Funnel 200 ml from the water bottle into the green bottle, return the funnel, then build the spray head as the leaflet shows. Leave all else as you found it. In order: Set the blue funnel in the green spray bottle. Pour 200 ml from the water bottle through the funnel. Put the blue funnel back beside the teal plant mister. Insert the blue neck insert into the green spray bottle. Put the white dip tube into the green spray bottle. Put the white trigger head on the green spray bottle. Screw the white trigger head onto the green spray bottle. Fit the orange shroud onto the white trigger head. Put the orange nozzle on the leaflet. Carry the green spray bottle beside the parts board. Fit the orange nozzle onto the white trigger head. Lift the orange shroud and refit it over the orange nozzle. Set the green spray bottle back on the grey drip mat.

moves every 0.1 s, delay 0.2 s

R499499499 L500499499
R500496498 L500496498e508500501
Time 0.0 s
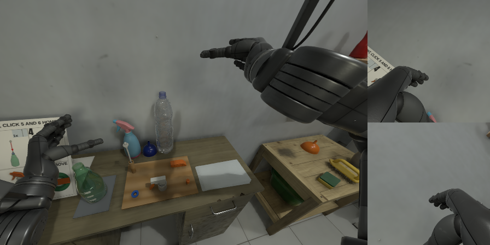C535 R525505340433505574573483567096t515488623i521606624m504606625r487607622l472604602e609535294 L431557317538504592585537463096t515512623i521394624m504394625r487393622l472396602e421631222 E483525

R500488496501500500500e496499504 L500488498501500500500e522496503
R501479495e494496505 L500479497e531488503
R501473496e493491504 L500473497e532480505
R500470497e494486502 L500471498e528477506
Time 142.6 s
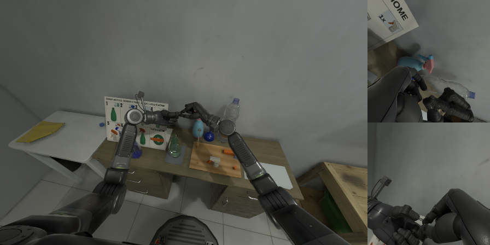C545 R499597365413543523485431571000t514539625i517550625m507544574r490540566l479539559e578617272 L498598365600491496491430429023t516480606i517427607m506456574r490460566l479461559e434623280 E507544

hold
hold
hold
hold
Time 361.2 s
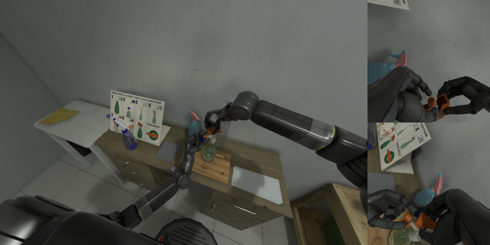C544 R533606348500600497454503589017t516530625i523563625m504562625r487560621l472560609e606562279 L524615345580449530538505408013t515473624i515433626m507457574r490460566l479461560e439634258 E517543

R500504499
R500505499
R500505499
R500498499
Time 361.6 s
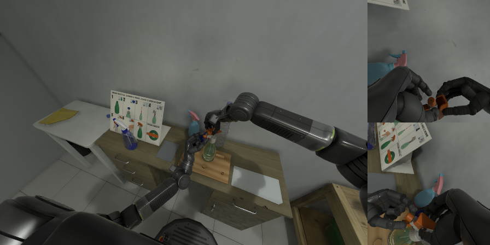C544 R533607348500600498454502589017t516530625i523563625m504561624r487559621l472560609e607563279 L524615345580449530538505408013t515473624i515433626m507457574r490460566l479461560e439634259 E517543

hold
hold
hold
hold
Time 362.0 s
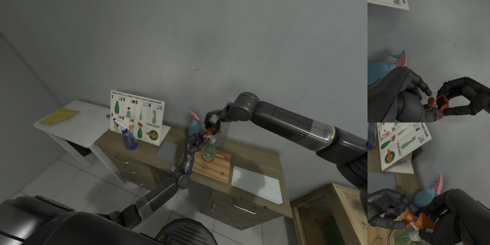C544 R533607348500600497454503589017t516530625i523563625m504561624r487560621l472560609e606562279 L524615345580449530538505408013t515473624i515433626m507457574r490460566l479461560e439634258 E517543

hold
R500499499502500501500
R502499497508500503500
R503498493514500506500
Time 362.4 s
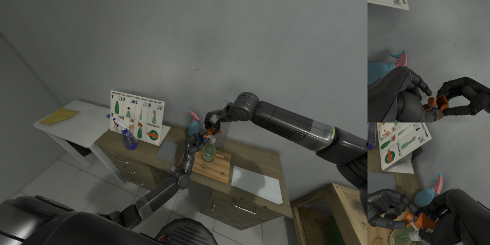C544 R533606348500600498454502589017t516530625i523563625m504561624r487560621l472560609e607563279 L524615345580449530538505408013t515473624i515433626m507457574r490460566l479461560e439634259 E517543

R504498491517500507500
R503498492515500506500
R501501495509500503500
R499503499
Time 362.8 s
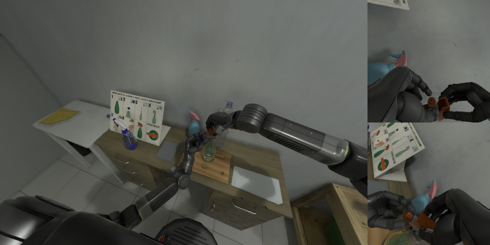C544 R534606346492598518455480587017t516530625i523563625m504561625r487560621l472560609e614568271 L524615345580449530538505408013t515473624i515433626m507457574r490460566l479461560e439634259 E517543

R498503501
R498501503500500500500
R498500503
R499500503498500500500
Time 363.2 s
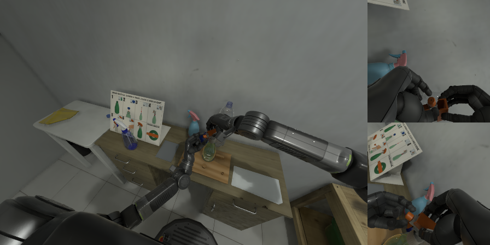C544 R534607346491597521455477586017t516530625i523563625m504561625r487560621l472560609e614570270 L524615345580449530538505408013t515473624i515433626m507457574r490460566l479461560e439634259 E517543

R498500504492500497500t501536484
R498500505486500495500
R497501505483500494500
R498502504484500494500
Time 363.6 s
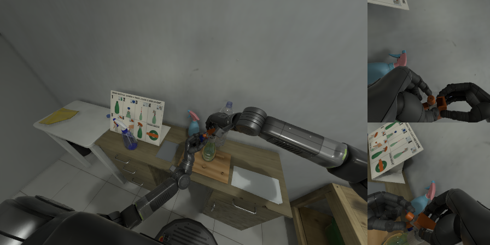C544 R534607348495599511454487588017t515530625i523563625m504561624r487559621l472560609e611567275 L524615345580449530538505408013t515473624i515433626m507457574r490460566l479461560e439634259 E517543

R500500499503500501500
hold
hold
hold
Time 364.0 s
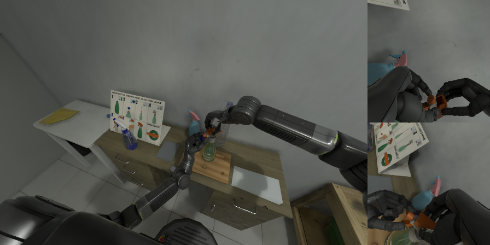C544 R534607348496600508454492589017t515530625i523563625m504561624r487559621l472560609e610565276 L524615345580449530538504408013t515473624i515433626m507457574r490460566l479461560e439634258 E517543

hold
hold
hold
hold
